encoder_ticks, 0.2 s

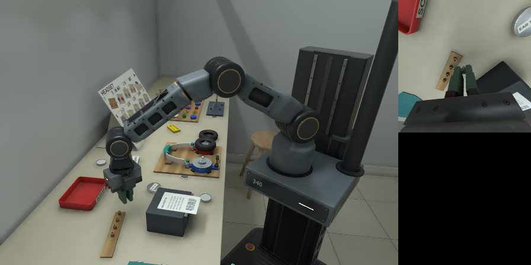R joints 32 53 74 0 54 -113, 536 -298 63, -1 0 -100, -99 15 1, 9. Torso joints 503. Base. Camera 900 311 621, -67 -59 -44, -67 74 3
2412,2647,2884,2044,2666,758,9,503,0,0,2048

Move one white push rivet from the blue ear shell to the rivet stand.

2403,2697,2821,2047,2675,722,0,503,0,0,2048
